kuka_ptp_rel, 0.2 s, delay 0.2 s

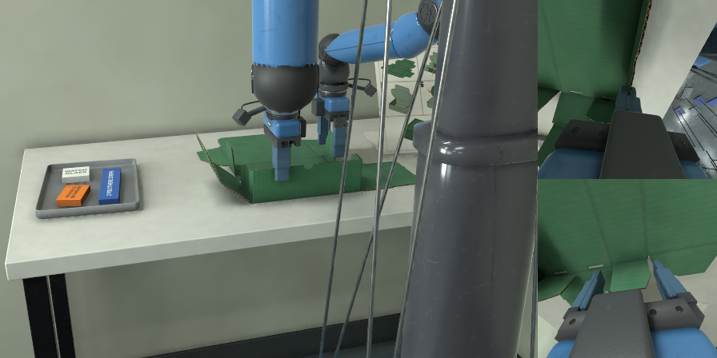R joints -21 27 49 0 -75 -69, 539 -40 45, 0 0 -100, 100 0 0, 88. L joints -16 -12 100 0 -87 -74, 352 138 61, 3 0 -100, -100 0 -3, 2. Torso joints 827. Base. Camera -843 494 537, 90 -25 -36, -27 -96 0

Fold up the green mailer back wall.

R: PTP_REL {A1 -0.71, A2 -3.98, A3 9.45, A4 -0.02, A5 -5.42, A6 0.70}
L: PTP_REL {A1 -0.03, A2 -0.17, A3 0.22, A4 -0.01, A5 0.01, A6 0.03}
L: GRIP(0.3)
